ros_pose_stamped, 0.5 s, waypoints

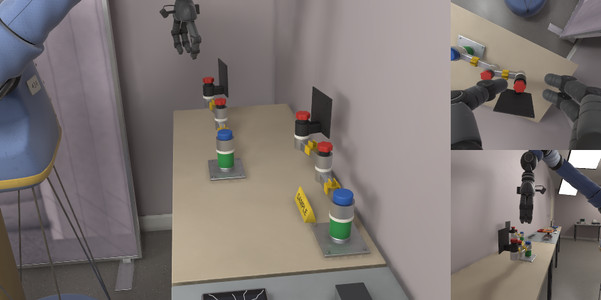R 614 218 317, 3 1 -100, -26 97 0, 61, tips 0 -43 168, 15 40 169, -15 41 169. Base. Camera 447 -1354 712, 16 88 -44, 98 -19 -3
pose: {position: {x: 0.6145, y: 0.2181, z: 0.3171}, orientation: {x: -0.132, y: 0.991, z: 0.002, w: 0.017}}
gripper: {position: 0.0609}
thumb: {thumb_x: 0.0000, thumb_y: -0.0427, thumb_z: 0.1681}
index: {index_x: 0.0152, index_y: 0.0404, index_z: 0.1687}
middle: {middle_x: -0.0152, middle_y: 0.0409, middle_z: 0.1689}
base: {forward: 0.0000, left: 0.0000, turn_left: 0.000}

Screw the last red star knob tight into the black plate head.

pose: {position: {x: 0.6042, y: 0.2205, z: 0.3126}, orientation: {x: -0.131, y: 0.991, z: 0.001, w: 0.009}}
gripper: {position: 0.0611}
thumb: {thumb_x: 0.0000, thumb_y: -0.0420, thumb_z: 0.1675}
index: {index_x: 0.0152, index_y: 0.0406, index_z: 0.1688}
middle: {middle_x: -0.0152, middle_y: 0.0400, middle_z: 0.1689}
base: {forward: -0.0007, left: 0.0001, turn_left: -0.001}
